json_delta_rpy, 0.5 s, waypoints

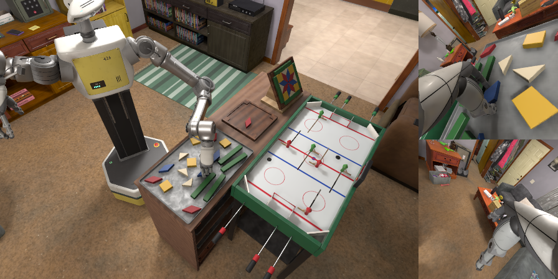R 376 -368 437, -1 0 -100, 91 -42 0, 104, tips 9 -10 133, 25 112 135, 7 113 135, -11 113 131. L 663 283 26, 1 -1 -100, -89 46 -2, 26, tips 14 -21 134, 16 -81 135, 7 -47 80, -11 -44 71. Base. Camera 1293 -21 1129, -56 30 -77, 46 89 0

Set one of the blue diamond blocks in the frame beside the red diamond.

{"right": {"position": {"x": 0.2, "y": -0.1, "z": -0.1}}, "left": {"position": {"x": 0.0, "y": 0.1, "z": -0.9}, "rotation": {"roll": 0.0, "pitch": -0.1, "yaw": 0.0}, "grip": 0.16, "thumb": {"thumb_x": 1.5, "thumb_y": -6.5, "thumb_z": 0.0}, "index": {"index_x": 0.0, "index_y": 7.7, "index_z": 0.0}, "middle": {"middle_x": 0.0, "middle_y": 0.0, "middle_z": 0.1}, "ring": {"ring_x": 0.0, "ring_y": 0.0, "ring_z": 0.1}}, "base": {"forward": 0.0, "left": -0.1, "turn_left": 0.0}}
